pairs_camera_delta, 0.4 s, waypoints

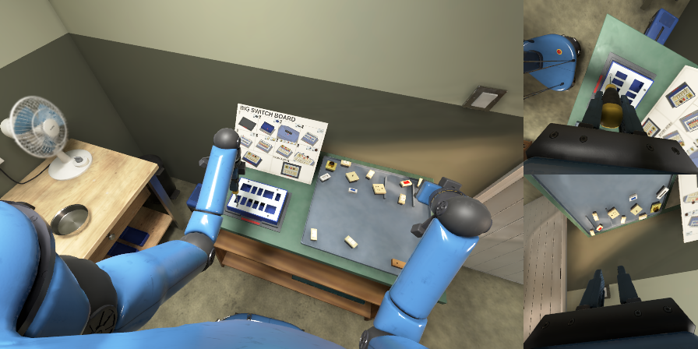R 459 38 638, 38 -18 91, -87 -39 29, 26. L -101 34 869, 0 59 80, 9 -80 59, 30. Base. Camera 945, 0 -60 -80

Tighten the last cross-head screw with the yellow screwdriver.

R: position x=+0 y=+0 z=+0 | L: position x=-2 y=-4 z=+2 rotation rx=+0.0 ry=-31.7 rz=-42.7 grip=-29 | base forward=+0 left=+0 turn_left=+0.0
